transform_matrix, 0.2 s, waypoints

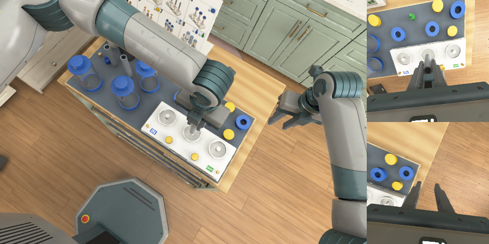R 720 -319 131, 0 0 -100, 26 -97 0, 39. L 549 -91 168, 0 1 -100, 0 -100 -1, 22. Base. Camera 350 -139 785, 28 13 -95, 55 -83 5
right matrix: 0.967 0.255 -0.002 0.720 0.255 -0.967 0.002 -0.319 -0.001 -0.002 -1.000 0.131; gripper: 0.039
left matrix: 1.000 -0.004 -0.003 0.549 -0.004 -1.000 0.005 -0.091 -0.003 -0.005 -1.000 0.168; gripper: 0.022
base: 0.000 0.000 0.000

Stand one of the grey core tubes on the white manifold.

left matrix: 1.000 -0.003 -0.002 0.549 -0.003 -1.000 0.006 -0.092 -0.002 -0.006 -1.000 0.162; gripper: 0.000
